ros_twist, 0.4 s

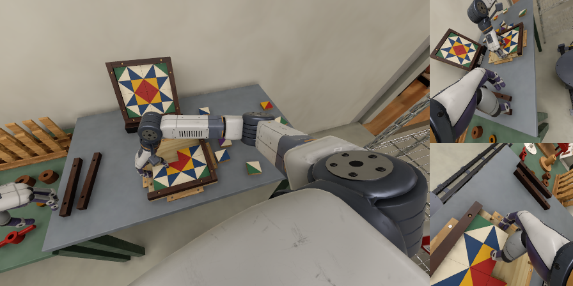R 503 -38 844, -9 -28 -96, 29 91 -30, 62, tips 15 8 124, 24 85 125, 7 85 125, -10 41 66, -21 39 59. L 479 270 962, 0 1 -100, -26 97 1, 38, tips 15 -20 125, 24 -74 125, 6 -73 125, -10 -40 66, -21 -39 59. Base. Head -35 52. Camera 111 -43 1433, 50 -35 -79, -57 -82 0

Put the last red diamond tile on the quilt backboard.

right_twist: {linear: {x: 0.007, y: -0.075, z: 0.084}, angular: {x: -0.02, y: -0.07, z: -0.19}}
right_gripper: {position: 0.064}
right_thumb: {thumb_x: 0.000, thumb_y: -0.003, thumb_z: 0.000}
right_index: {index_x: 0.000, index_y: 0.004, index_z: 0.000}
right_middle: {middle_x: 0.000, middle_y: 0.004, middle_z: 0.000}
right_ring: {ring_x: 0.000, ring_y: 0.000, ring_z: 0.000}
right_little: {little_x: 0.000, little_y: 0.000, little_z: 0.000}
left_twist: {linear: {x: 0.000, y: 0.000, z: 0.000}, angular: {x: 0.00, y: 0.00, z: 0.00}}
left_gripper: {position: 0.038}
left_thumb: {thumb_x: 0.000, thumb_y: 0.000, thumb_z: 0.000}
left_index: {index_x: 0.000, index_y: 0.000, index_z: 0.000}
left_middle: {middle_x: 0.000, middle_y: 0.000, middle_z: 0.000}
left_ring: {ring_x: 0.000, ring_y: 0.000, ring_z: 0.000}
left_little: {little_x: 0.000, little_y: 0.000, little_z: 0.000}
cmd_vel: {linear: {x: 0.000, y: 0.000}, angular: {z: 0.000}}
head: {pan: 0.00, tilt: 0.00}
